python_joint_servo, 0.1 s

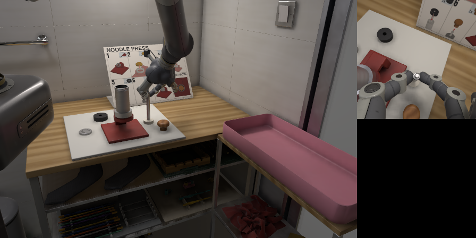R joints 45 60 21 83 23 40 -31, 722 -211 138, 45 41 -79, 72 -69 5, 8, tips 0 -18 175, 30 121 160, 0 14 177, -30 121 160. Torso joints 882. Base. Camera -340 -330 497, 92 0 -40, 1 -100 2
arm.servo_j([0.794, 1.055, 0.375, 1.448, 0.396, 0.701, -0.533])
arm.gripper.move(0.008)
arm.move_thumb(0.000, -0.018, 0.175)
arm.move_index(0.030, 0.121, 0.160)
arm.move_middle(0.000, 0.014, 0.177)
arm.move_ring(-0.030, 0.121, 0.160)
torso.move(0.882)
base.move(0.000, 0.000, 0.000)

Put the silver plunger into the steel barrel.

arm.servo_j([0.794, 1.043, 0.374, 1.453, 0.395, 0.707, -0.530])
arm.gripper.move(0.000)
arm.move_thumb(0.000, 0.001, 0.167)
arm.move_index(0.030, 0.113, 0.166)
arm.move_middle(0.000, -0.014, 0.163)
arm.move_ring(-0.030, 0.113, 0.166)
